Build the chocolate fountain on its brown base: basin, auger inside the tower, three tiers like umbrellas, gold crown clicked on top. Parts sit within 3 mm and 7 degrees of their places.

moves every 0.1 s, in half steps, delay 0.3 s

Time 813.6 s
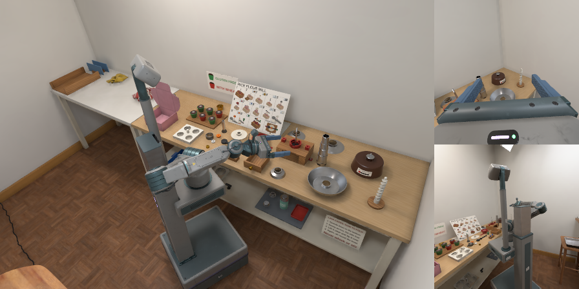C540 R559720506598514517518495402110e419719465

hold
R500494500
R500482500e500480500
R500464500e500464498
R500450500e500450500
R500446500e496444507
R500448500e496446507
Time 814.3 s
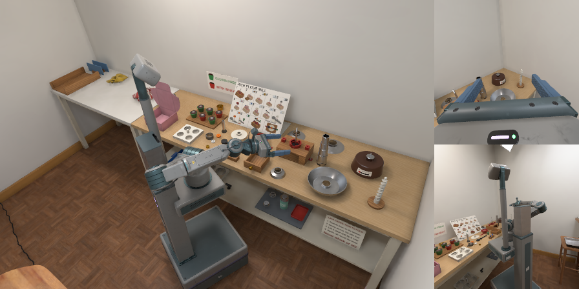C540 R559717506598514517518495402110e419718465

R500454500e500454502
R500464500e504468491
Re505486489
R500496500
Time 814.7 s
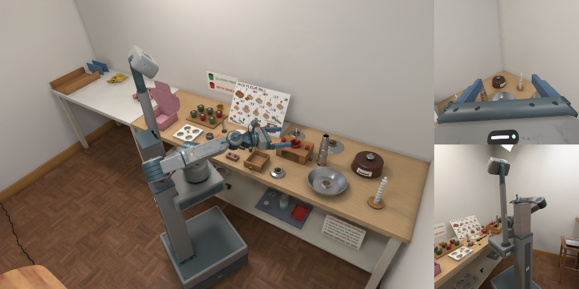C540 R559707506598514517518496402110e419707466

hold
hold
hold
hold
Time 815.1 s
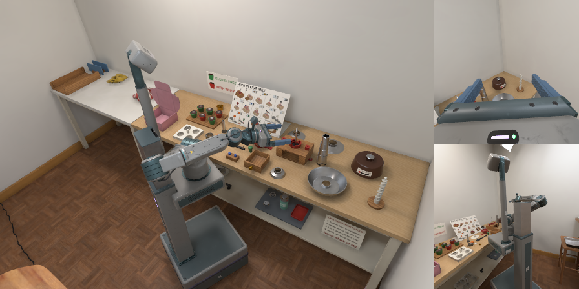C540 R559704506598514517518496402110e419703465

Re507514489
Re513532478
Re516542473
hold
hold
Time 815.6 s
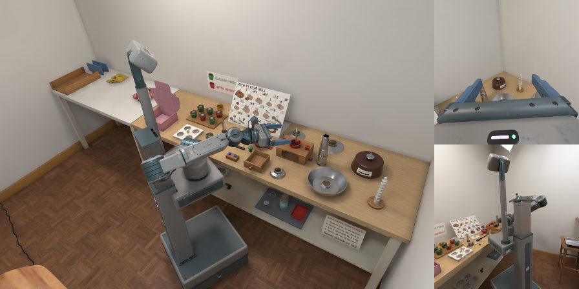C540 R559703506598514517518495402110e420703464

hold
B500500498
B500500492
B500500483
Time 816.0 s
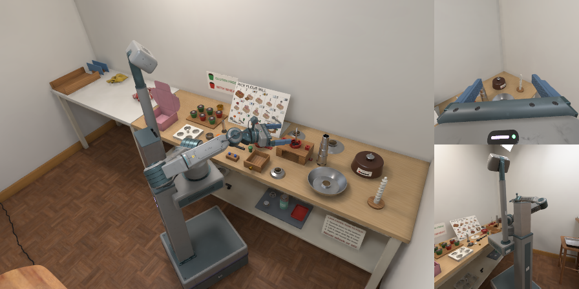C540 R559703506598514517518495402110e422709461

B500500472
R499500498 B500500462
B500500454
B500500447
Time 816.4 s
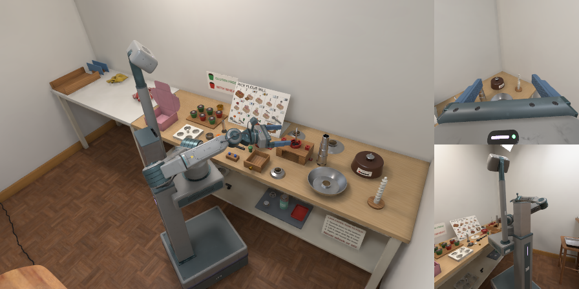C540 R558703503598514514515496401110e420709461

B500500440
B500500433
B500500427
R500500498 B500500422
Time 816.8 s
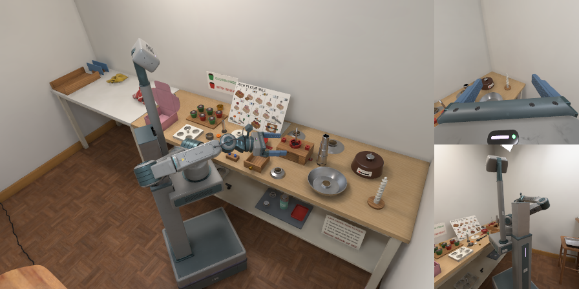C540 R552703486599514501502495400110e411709463

Re501506496 B500500418
B500500414
B500500412
B500500411
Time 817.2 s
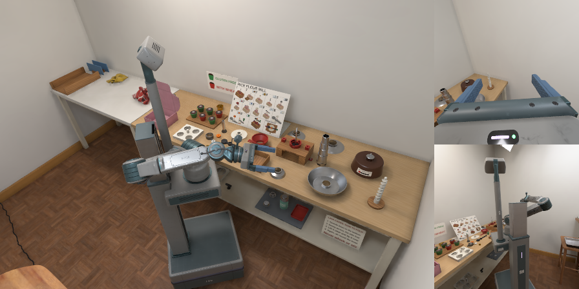C540 R539704462597514481481495402110e397709469

B500500411
B500500412
B500500415
B500500418
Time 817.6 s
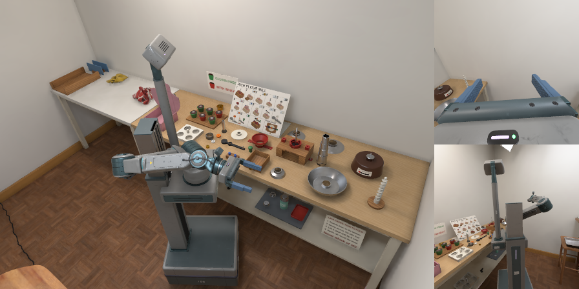C540 R518703438589514458458496409110e381709479

B500500422
B500500427
B500500433
B500500441
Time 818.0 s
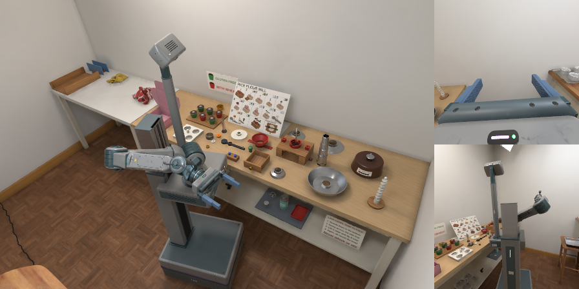C540 R492704420577514438438496422110e369709493

B500500448
R501498502 B500500456
B500500465
R502500500 B500500474
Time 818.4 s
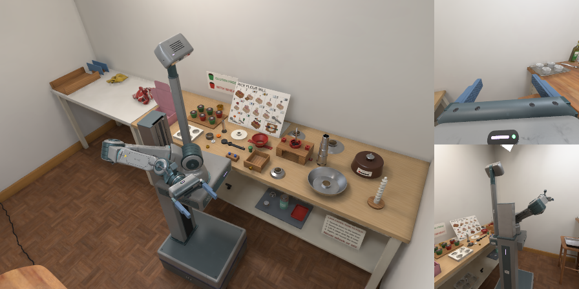C540 R469703411564514425424496435110e361709506

B500500484
R502500499 B500500492
R502500500 B505500498
B514500500
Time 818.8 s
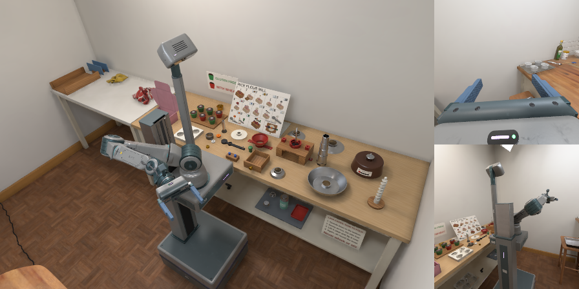C540 R458703408557514419418495442110e359709513

B526500500
B537500500
B547500500
B555500500
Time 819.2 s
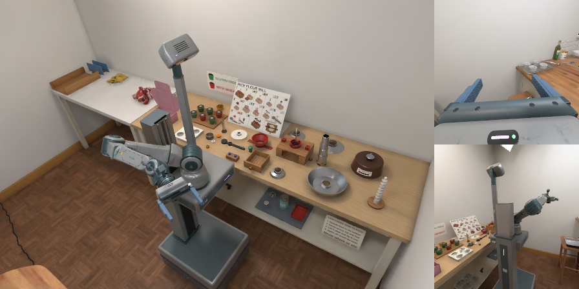C540 R459703406556514418418496443110e360709513

B562500499
B567500499
B570500498
B571500498
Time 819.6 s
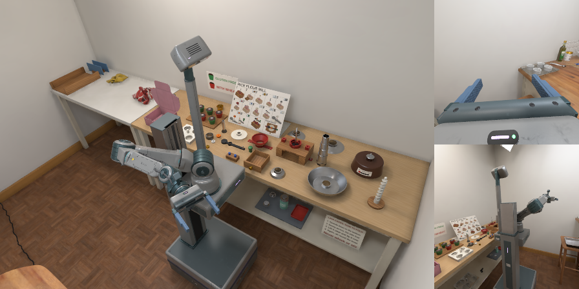C540 R475703394556514418418496443110e374709502

B570500498
B568500499
B563500499
B557500499
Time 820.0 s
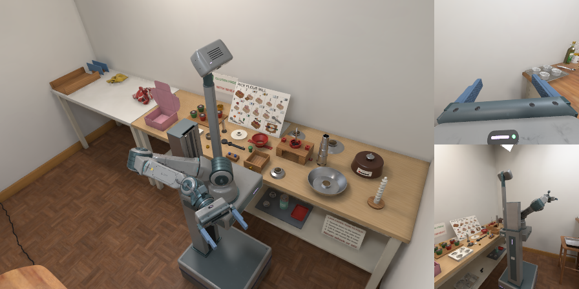C540 R498703377556514418418495443110e397709486

B548500499
B539500499
B528500499
B517500499
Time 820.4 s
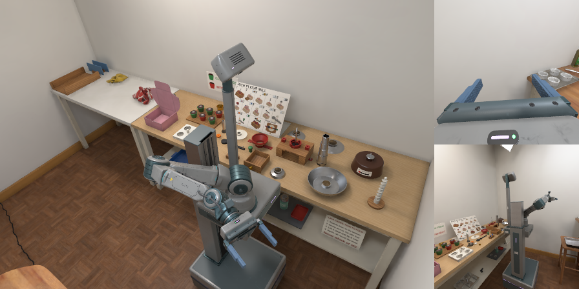C540 R518703362555514418417495444110e418709471

hold
hold
hold
hold
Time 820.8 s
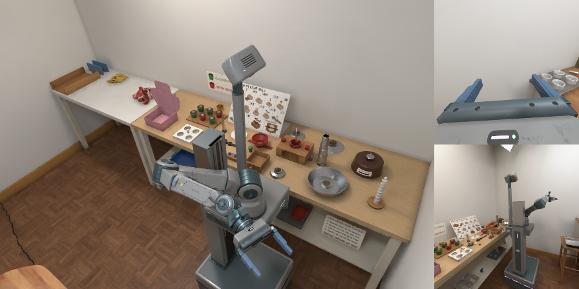C540 R526704356555514418417495444110e428709463

hold
hold
hold
R502500500
